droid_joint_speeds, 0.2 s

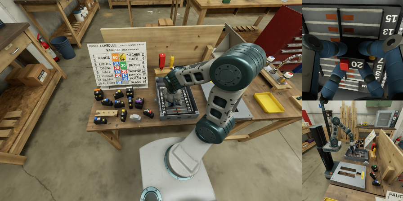R joints 56 -89 7 136 17 34 -17, 428 -64 81, 15 -19 -97, 77 64 -1, 32, tips 0 -25 155, 26 0 155, 0 26 155, -26 0 156. Torso joints 574. Base. Head -9 55. Camera 12 151 735, 56 -9 -82, -16 -99 0

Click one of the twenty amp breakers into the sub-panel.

[0.00, 0.03, 0.08, 0.01, -0.02, -0.09, 0.01, 0.89, 0.000, -0.104, 0.067, 0.154, 0.000, 0.130, 0.000, 0.153, 0.129, -0.157, 0.010, 0.133, 0.001, 0.000, 0.000, 0.00, 0.00, 0.00]
